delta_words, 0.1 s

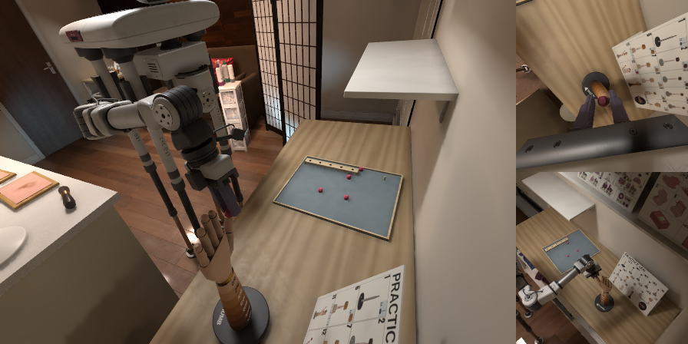R -110 354 357, 22 96 -18, 71 -29 -65, 27. Base. Camera 680, -8 60 80, 99 14 0

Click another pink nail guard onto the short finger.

R right 5 up 19 away 14 B500500500
